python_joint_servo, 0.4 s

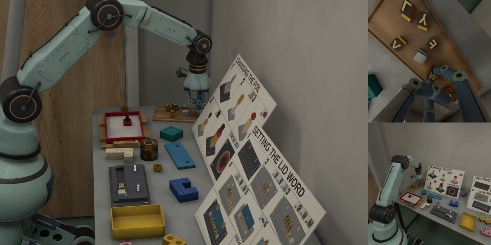R joints -14 30 78 -3 61 8, 544 134 31, 0 1 -100, 99 11 0, 25, tips 0 29 102, 16 8 147, -13 7 146. Torso joints 136. Base. Camera 182 -1805 901, 15 89 -42, 99 -16 1
arm.servo_j([-0.238, 0.521, 1.360, -0.045, 1.064, 0.146])
arm.gripper.move(0.025)
arm.move_thumb(0.000, 0.029, 0.102)
arm.move_index(0.016, 0.008, 0.147)
arm.move_middle(-0.013, 0.007, 0.146)
torso.move(0.136)
base.move(0.000, 0.000, 0.000)

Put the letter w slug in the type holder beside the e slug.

arm.servo_j([-0.229, 0.408, 1.402, -0.049, 1.110, 0.192])
arm.gripper.move(0.010)
arm.move_thumb(0.000, 0.028, 0.101)
arm.move_index(0.001, 0.005, 0.140)
arm.move_middle(-0.002, 0.009, 0.141)
